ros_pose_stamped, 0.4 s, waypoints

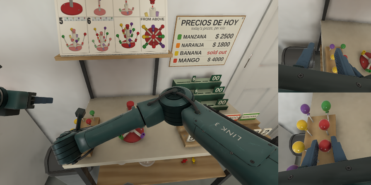R 449 193 77, 75 16 -64, 19 -98 -1, 29. L 470 316 236, 75 -16 -64, -20 -98 1, 46. Base. Head -5 35. Camera 117 -7 498, 81 -7 -58, -8 -100 0
right_pose: {position: {x: 0.4490, y: 0.1927, z: 0.0766}, orientation: {x: -0.903, y: -0.086, z: -0.419, w: 0.047}}
right_gripper: {position: 0.0290}
left_pose: {position: {x: 0.4700, y: 0.3155, z: 0.2364}, orientation: {x: 0.902, y: -0.092, z: 0.420, w: 0.047}}
left_gripper: {position: 0.0465}
base: {forward: 0.0000, left: 0.0000, turn_left: 0.000}
head: {pan: -0.083, tilt: 0.614}

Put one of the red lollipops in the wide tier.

right_pose: {position: {x: 0.4489, y: 0.1927, z: 0.0796}, orientation: {x: -0.903, y: -0.086, z: -0.419, w: 0.047}}
right_gripper: {position: 0.0196}
left_pose: {position: {x: 0.4700, y: 0.3154, z: 0.2364}, orientation: {x: 0.902, y: -0.092, z: 0.420, w: 0.047}}
base: {forward: -0.0001, left: -0.0001, turn_left: 0.000}
